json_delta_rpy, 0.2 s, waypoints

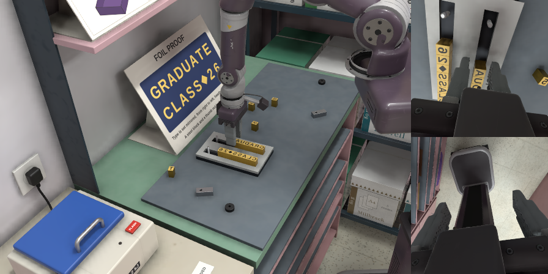R 237 -98 1153, 0 0 -100, 0 -100 0, 94. L 203 517 924, 0 0 -100, 89 -45 0, 30. Base. Camera -892 524 1783, 79 6 -61, 2 -100 -7

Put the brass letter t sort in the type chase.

{"right": {"position": {"x": -1.1, "y": -0.1, "z": 0.2}, "rotation": {"roll": 0.1, "pitch": 0.0, "yaw": 0.0}}, "left": {"position": {"x": -12.0, "y": 23.6, "z": 12.3}, "rotation": {"roll": 0.2, "pitch": 0.3, "yaw": 0.4}}}
